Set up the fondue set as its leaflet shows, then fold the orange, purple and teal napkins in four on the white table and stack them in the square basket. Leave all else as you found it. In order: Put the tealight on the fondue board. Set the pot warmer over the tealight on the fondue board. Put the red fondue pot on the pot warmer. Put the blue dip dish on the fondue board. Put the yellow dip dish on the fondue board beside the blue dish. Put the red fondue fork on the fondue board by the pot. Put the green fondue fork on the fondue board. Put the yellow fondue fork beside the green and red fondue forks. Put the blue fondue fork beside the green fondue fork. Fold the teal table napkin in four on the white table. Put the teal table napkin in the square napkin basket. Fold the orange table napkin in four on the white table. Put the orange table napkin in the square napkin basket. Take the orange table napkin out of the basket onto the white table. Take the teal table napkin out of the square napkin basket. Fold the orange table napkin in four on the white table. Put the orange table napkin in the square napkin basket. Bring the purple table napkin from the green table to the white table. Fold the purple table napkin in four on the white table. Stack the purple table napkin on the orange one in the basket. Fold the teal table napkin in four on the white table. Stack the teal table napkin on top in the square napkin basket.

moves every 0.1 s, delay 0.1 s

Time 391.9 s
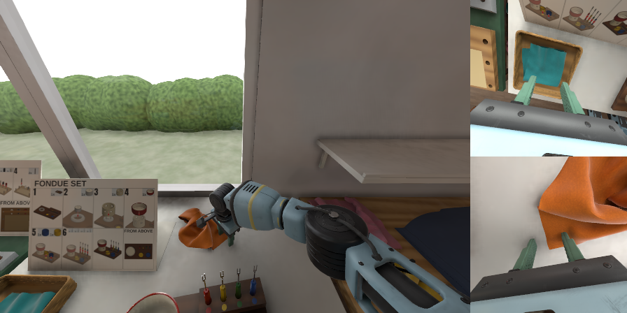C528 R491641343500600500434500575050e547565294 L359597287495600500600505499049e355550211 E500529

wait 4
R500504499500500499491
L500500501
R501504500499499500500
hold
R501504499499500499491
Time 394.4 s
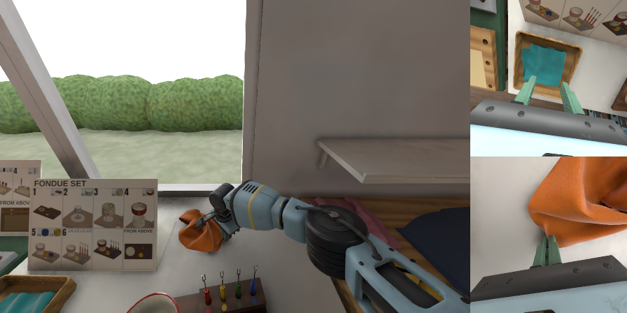C528 R491641343500600500433500574002e547565294 L359597287495600500600505499049e355550211 E500529

hold
hold
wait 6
R501502499500501500500 L507494502500501500500
R502500499 L515487503500503500500
R502497499499501500500 L523481505500505499500
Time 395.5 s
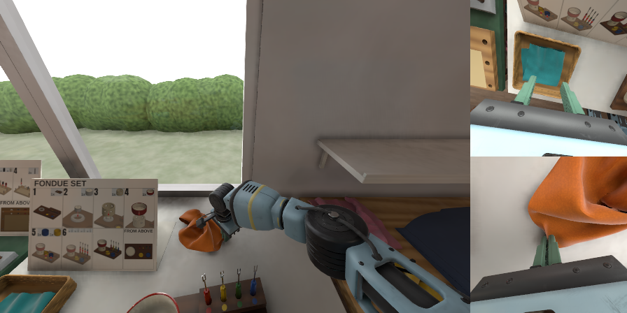C528 R491641342500600500434500575002e547565294 L361595288495600500600505498049e355550211 E500529

R503495500499502500500 L527479506501506499500
R503493500500503500500 L530477507501507499500
R504494499 L530478506501507499500
R505494499500502500500 L531480507501507499500
R506494500500503500500e508492503 L532482508500507499500
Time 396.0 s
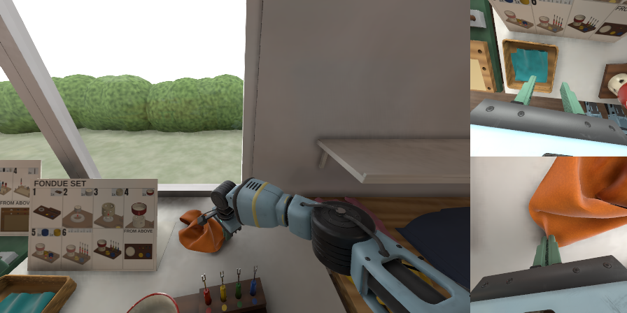C528 R493638342500600500436500577002e550564294 L376583291497600503599504487049e355547217 E500529

R507494500500503500500 L533483509500507499500
R507495499500502500500 L533485509501507498500
R508496499500502500500 L535487510501507498500
R509496500500503500500 L535490510501507499500e506487523
R510496499500504500500 L536494511501509500500e508485524
